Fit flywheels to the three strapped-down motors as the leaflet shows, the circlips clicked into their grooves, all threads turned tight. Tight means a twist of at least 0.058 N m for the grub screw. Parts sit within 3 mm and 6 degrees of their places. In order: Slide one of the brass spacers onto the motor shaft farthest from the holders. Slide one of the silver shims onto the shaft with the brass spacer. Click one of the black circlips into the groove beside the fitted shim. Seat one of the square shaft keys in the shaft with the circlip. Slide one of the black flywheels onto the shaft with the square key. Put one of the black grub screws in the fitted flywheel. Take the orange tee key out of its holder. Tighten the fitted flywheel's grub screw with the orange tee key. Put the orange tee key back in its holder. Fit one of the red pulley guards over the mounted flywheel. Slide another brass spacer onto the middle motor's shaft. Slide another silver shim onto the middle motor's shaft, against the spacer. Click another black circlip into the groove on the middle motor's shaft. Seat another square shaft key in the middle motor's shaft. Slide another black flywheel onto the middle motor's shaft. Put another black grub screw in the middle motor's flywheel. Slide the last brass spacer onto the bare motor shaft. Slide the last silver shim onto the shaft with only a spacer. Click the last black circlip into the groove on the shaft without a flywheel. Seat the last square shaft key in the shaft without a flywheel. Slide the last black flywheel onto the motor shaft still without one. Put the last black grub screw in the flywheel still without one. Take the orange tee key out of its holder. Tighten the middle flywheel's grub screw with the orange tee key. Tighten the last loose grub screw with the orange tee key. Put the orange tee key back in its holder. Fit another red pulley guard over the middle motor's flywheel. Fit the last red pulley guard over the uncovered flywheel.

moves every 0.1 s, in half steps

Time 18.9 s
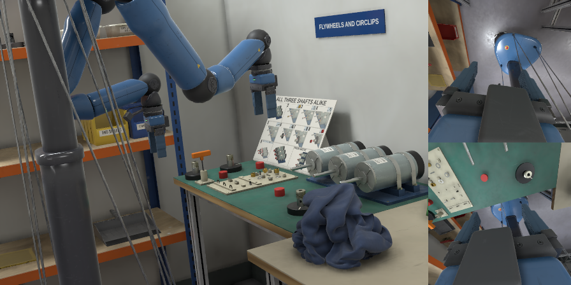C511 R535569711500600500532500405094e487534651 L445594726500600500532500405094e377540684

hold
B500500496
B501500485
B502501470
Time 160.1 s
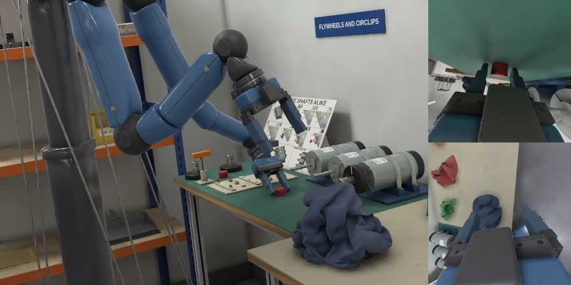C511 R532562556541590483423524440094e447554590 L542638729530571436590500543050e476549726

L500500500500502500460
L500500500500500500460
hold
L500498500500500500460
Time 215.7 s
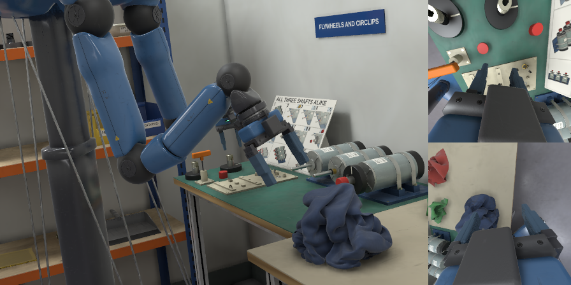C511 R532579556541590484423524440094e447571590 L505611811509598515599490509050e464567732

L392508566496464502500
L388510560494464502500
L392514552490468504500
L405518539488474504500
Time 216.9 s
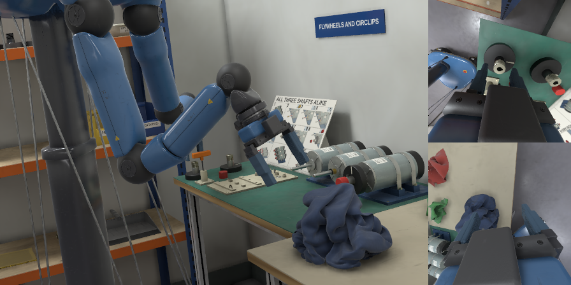C511 R532579556541590483423524440094e447571590 L468622828500600500589500547050e456561749

hold
hold
hold
hold
L500522498
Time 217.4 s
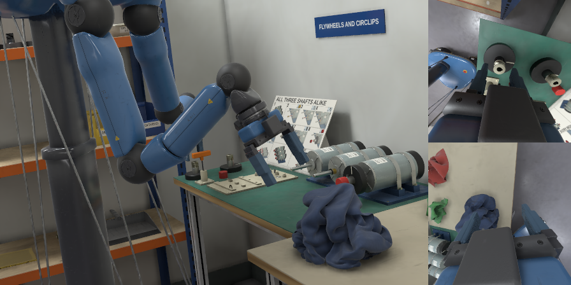C511 R532579556541590483423524440094e447571590 L468623828500600500589500547050e456561749

L502544498500498502500
L502552500
L500550500500500500500
L500538498
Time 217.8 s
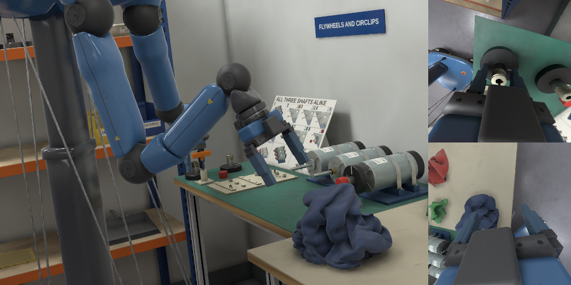C511 R532579556541590483423524440094e447571590 L468634828500600499588501547050e456560751

L500522500
L500510500
hold
hold
L500500500500500500460
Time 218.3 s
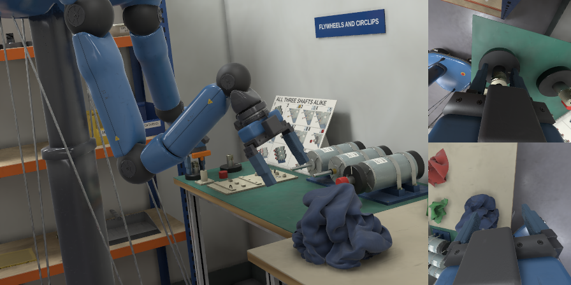C511 R532579556541590483423524440094e447571590 L468636828500600500588500547050e456559751

L500500500500500500460
L500500500500500500460
hold
L498500500500500500460
L500500500500500500471
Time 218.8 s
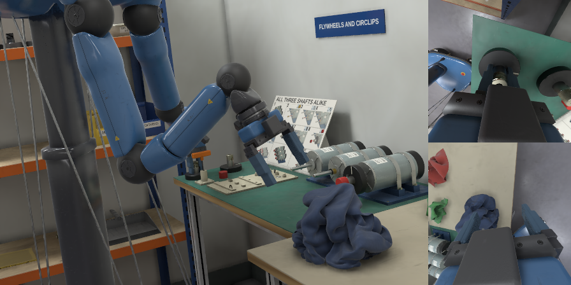C511 R532579556541590483423524440094e447571590 L468636828500600500588500547029e456559751

hold
hold
L504480500502502500500
L514458500504506500500
L544436495512518502500
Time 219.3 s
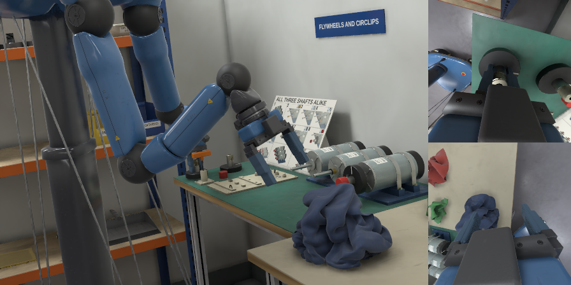C511 R532579557541590483423524440094e447571590 L470633828500600501589500545029e456561749

L571424482520530503500
L585432465524540505500
L591444455524546507500
L588456447522550511500
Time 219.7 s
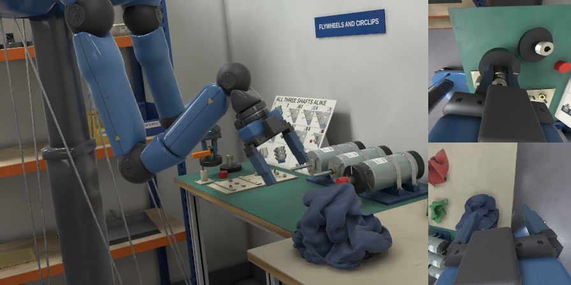C511 R532579556541590483423524440094e447571590 L488621821498598518598499517029e461567735

L584462443522554513500
L582466437521560515500
L578466431521562519500
L572468428523564521500
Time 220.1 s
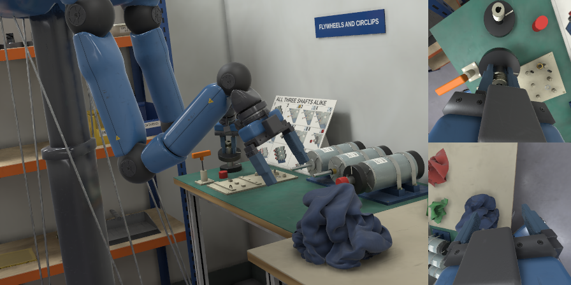C511 R532579556541590483423523440094e447571590 L506614807497594535595513473029e462570722

L566472426523566525500
L558474428523566527500
L550476430523564529500
L544480434523562531500
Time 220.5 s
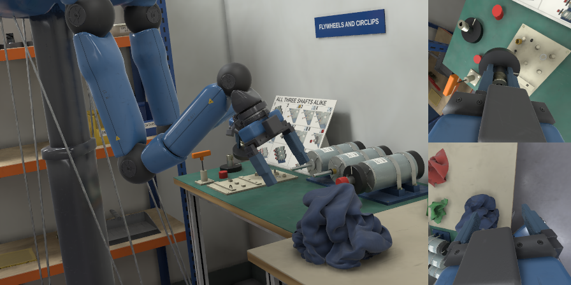C511 R532579556540590483423524440094e447571590 L520610791500586551565539435029e458572711

L540482437523562533500
L536482439525562535500
L532482441525560537500
L528482443527558539500
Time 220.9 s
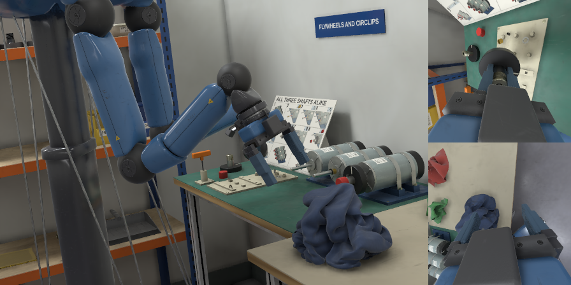C511 R532579556540590483423524440094e447571590 L528607778506576565515564424029e453573706

L526484445527556539500
L524486447529556541500
L526486451531556541500
L522488451531552543500
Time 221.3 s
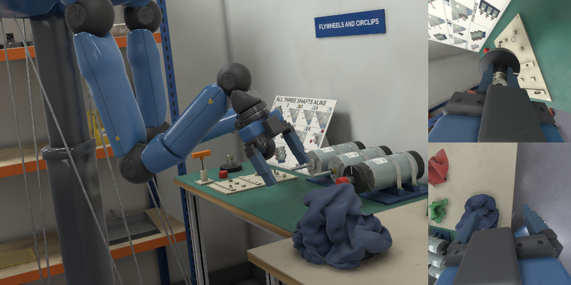C511 R532579556540590483423524440094e447571590 L534605766515563576462575445029e448573703

L522486451533550543500
L522488451536550545500
L522490451538548545500
L520490451539546543500
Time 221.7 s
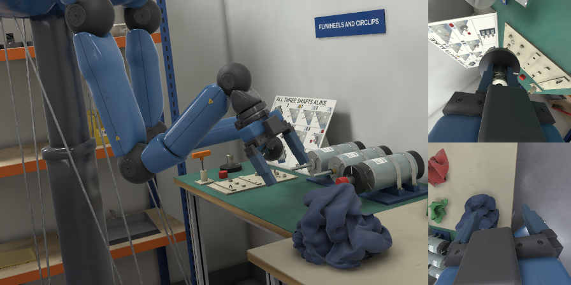C511 R532579556540590483423524440094e447571590 L540604756526549583423563487029e445573703

L520490451541546543500
L520492451544544545500
L520492449544542545500
L518494449545542543500
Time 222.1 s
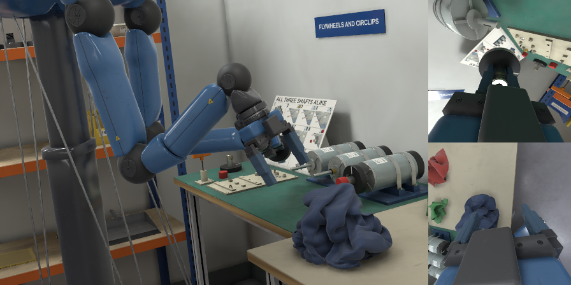C511 R532579556541590483423524440094e447571590 L545603745541534585410529532029e442573704

L518496447549540542500
L518500447551538542500
L518500447551536540500
L514504445553534540500
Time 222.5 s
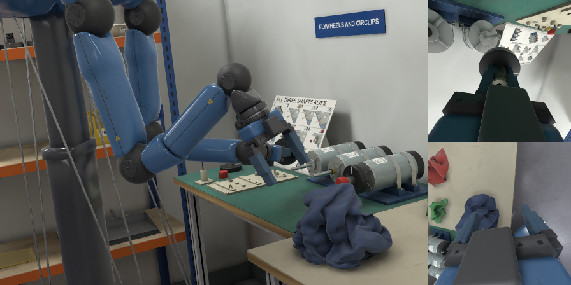C511 R532579556540590483423524440094e447571590 L550604733557519580422482560029e441573706

L514506443555534540500
L514510443557532538500
L512514446557530536500
L512518446559530536500
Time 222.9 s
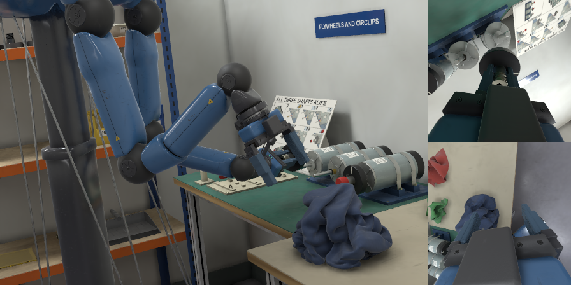C511 R532579556540590483423524440094e447571590 L553608720572508569451435559029e441573706

L510522446561530534500
L508526448561528532500
L508530452561526532500
L511532460555522528500
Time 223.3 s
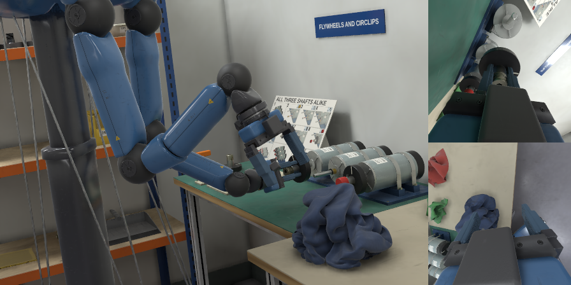C511 R532579556540590483423524440094e447571590 L556615708585501552485405527029e443573706

L513530472547518522500
L518520487535512515500
L520512499520508509500
L518502503510504504500
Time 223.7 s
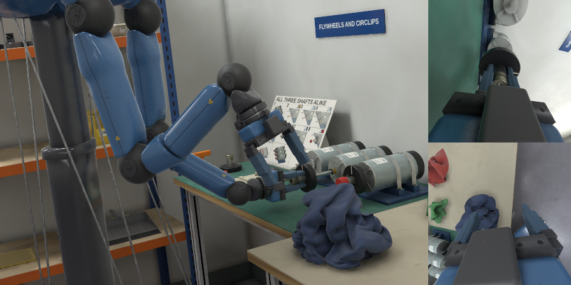C511 R532579556540590483423524440094e447571590 L560622704591502542501400502029e447573704

L512496508
L508490504
L504490502
hold
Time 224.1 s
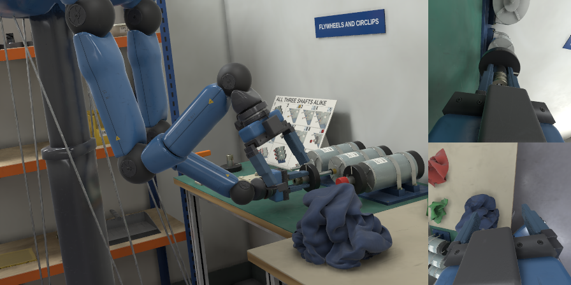C511 R532579556541590483423524440094e447571590 L562622705591502542502400501029e449573703

L498494500502500496500
hold
L498492500
L498492500502500496500
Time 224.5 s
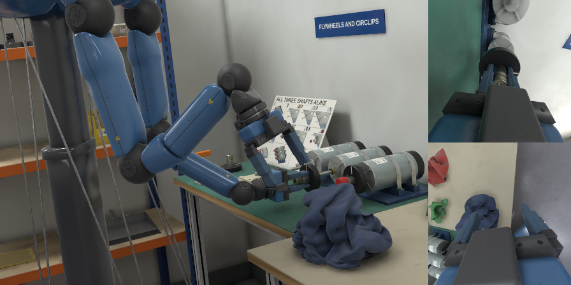C511 R532579556540590483423524440094e447571590 L562622705591501542501400500029e449573703

hold
hold
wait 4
L496490498
hold
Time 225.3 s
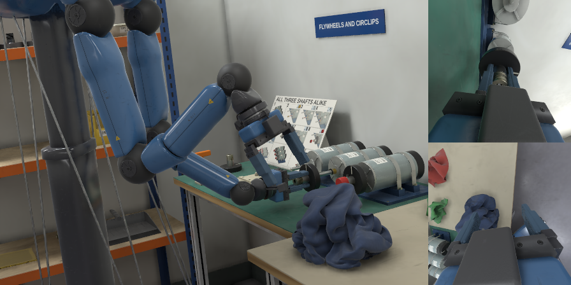C511 R532579556540590483423524440094e447571590 L562622705591501542501400500029e449573703

hold
hold
L504490502502500496500
L510488504
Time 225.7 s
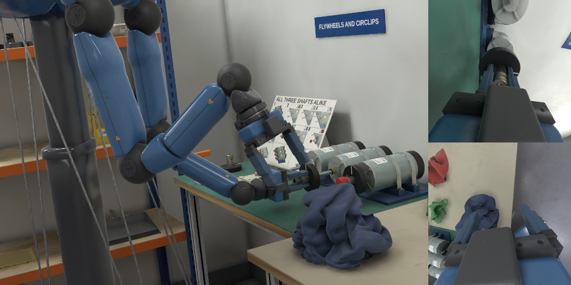C511 R532579556541590483423524440094e447571590 L562622706591500542500400500029e449573703

L510490506
L508492506
L508492504
L508490504502500496500
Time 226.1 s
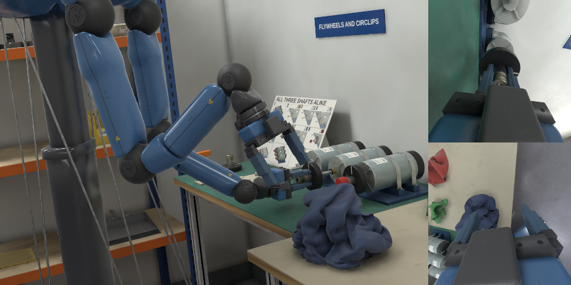C511 R532579556540590483423524440094e447571590 L565622707591501542501400500029e450573703

hold
hold
hold
hold
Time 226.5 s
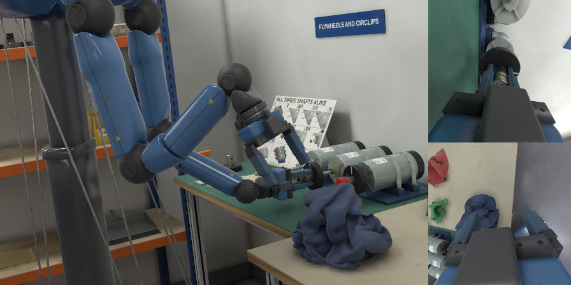C511 R532579556540590483423524440094e447571590 L566622707591501542501400500029e451573703

L504490502
L510490504
L510490506
L510490506
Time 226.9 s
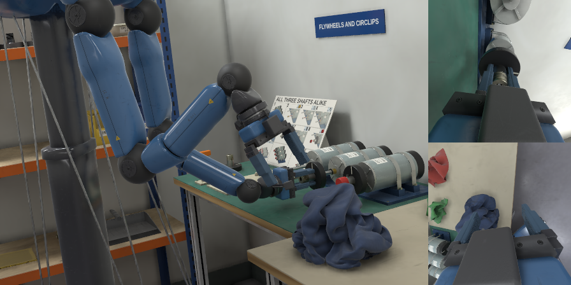C511 R532579556540590483423524440094e447571590 L568622708591501542501400500029e453573702

L510490506
L508490504
hold
hold
hold
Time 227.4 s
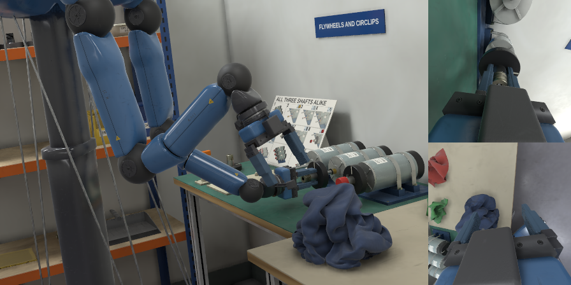C511 R532579556540590483423524440094e447571590 L569622709591501542501400500029e454573702

L510490506
L522490511
L528490513
L528488513
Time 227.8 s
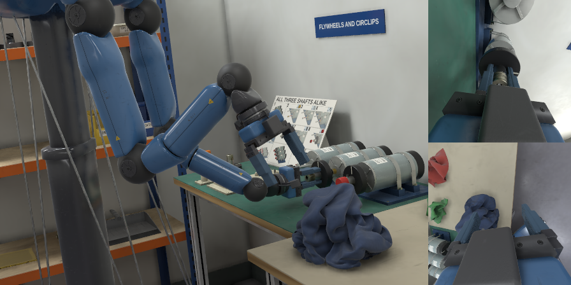C511 R532579556540590483423524440094e447571590 L574622711591500541500400500029e458573701

L524488511
L522488509
L516488507
L512488506
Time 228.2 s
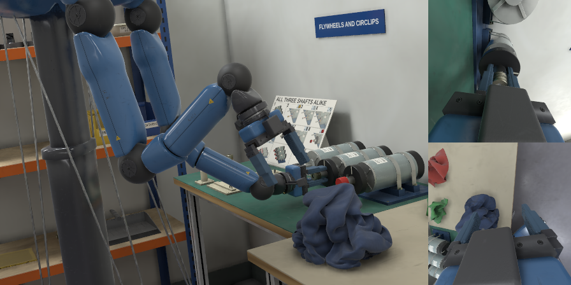C511 R532579556540590483423524440094e447571590 L579622713591500541500400500029e463572701

hold
L504488502
hold
hold
L502488500
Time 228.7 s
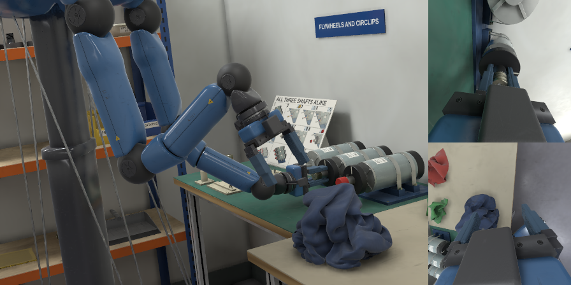C511 R532579556541590483423524440094e447571590 L579622713591500541500400499029e464572701

L500492498500500498521
hold
hold
L498502500
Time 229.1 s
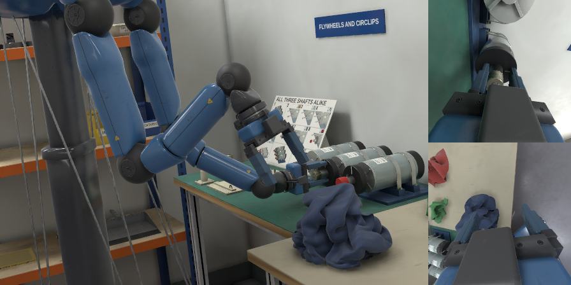C511 R532579556541590483423524440094e447571590 L579619713591499542499400499050e463572701

L498512502500500502500
hold
hold
hold
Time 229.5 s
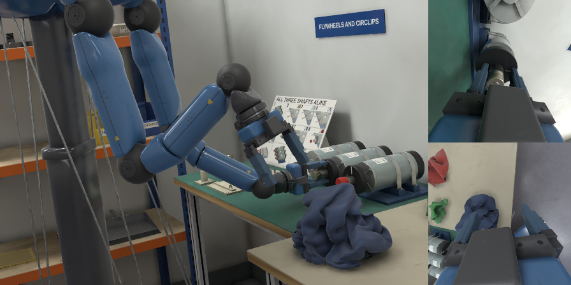C511 R532579556541590484423524440094e447571590 L579620713591499542499400499049e464572701

L488506486
L475506469
L467504461
L463498465498502500500
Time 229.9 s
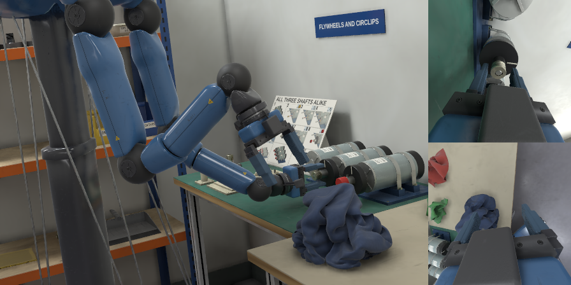C511 R532579556541590483423524440094e447571590 L575621707591500542500400499050e460572700

L450496496494500496500
L437490532488492492469
L432484570478478491500
L431480600467468485500
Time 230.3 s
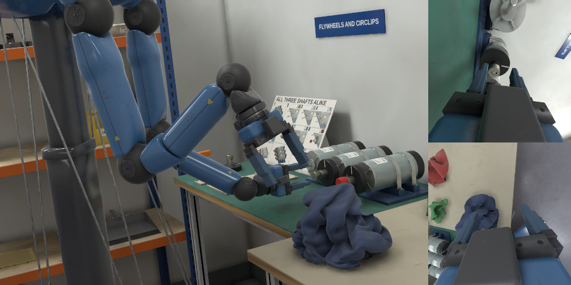C511 R532579556541590484423524440094e447571590 L562619714587500549495401510047e447573704

L438476614455458479500
L446472616447450474500
L456474612445446468500
L466478605443446464500
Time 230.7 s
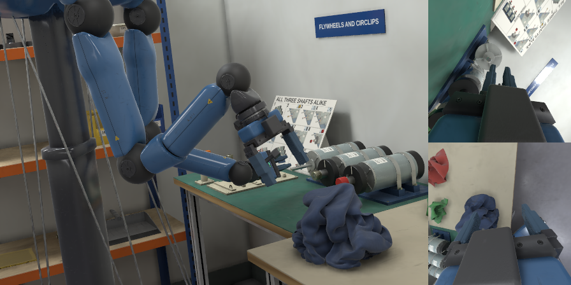C511 R532579556541590484423524440094e447571590 L549613739566509574468414540019e439573705

L473480595441446462500
L479484587443446460500
L483490583445446458500
L487494578445446458500
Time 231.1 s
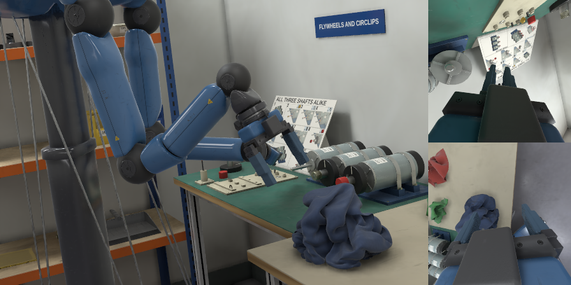C511 R532579556541590484423524440094e447571590 L544610759539530587428451549019e444573703

L492496574443446458500
L496500572444446456500
L498506572444446456500
L500512570445448458500
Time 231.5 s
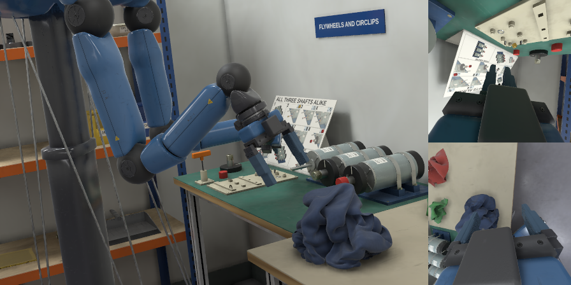C511 R532579556541590484423524440094e447571590 L543611775518558579403498524019e456573706

L502516570445448460500
L504522570443448464500
L508530570439448468500
L510536568437450472500
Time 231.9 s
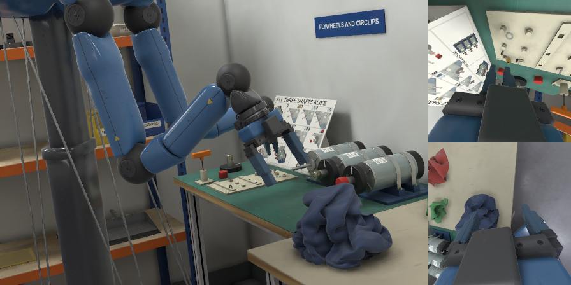C511 R532579556541590484423524440094e447571590 L544616791511584553406526478019e470570717

L508542560439454482500
L508546548442462494500
L505540532450472502500
L500530514462480507500
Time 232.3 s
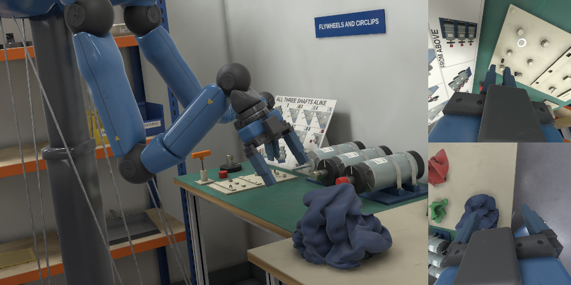C511 R532579556541590484423524440094e447571590 L546626802507599515420514441019e485558738

L496522502472488511500
L496512498482496509500
L498510496492498504500
L498512498496500502500
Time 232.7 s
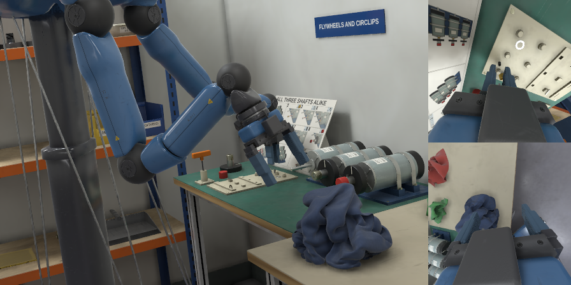C511 R532579556541590483423524440094e447571590 L545630802500600500424500435019e491550747

L500510500
L500506500
hold
hold
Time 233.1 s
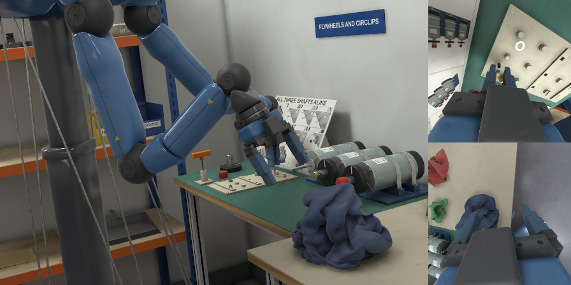C511 R532579556541590483423524440094e447571590 L545632802500600499423500436019e492549748

L500500500
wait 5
L502502500
hold
hold
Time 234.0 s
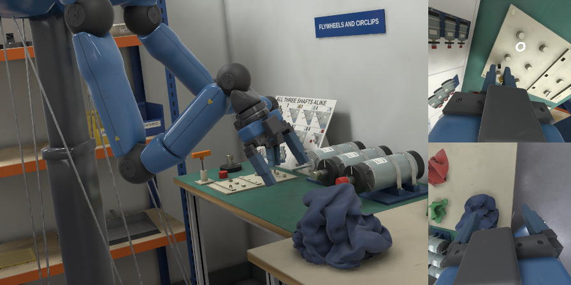C511 R532579556541590483423524440094e447571590 L546632802500600499423500436019e492549748

hold
L500514500
L500526500502500500500
L500524500
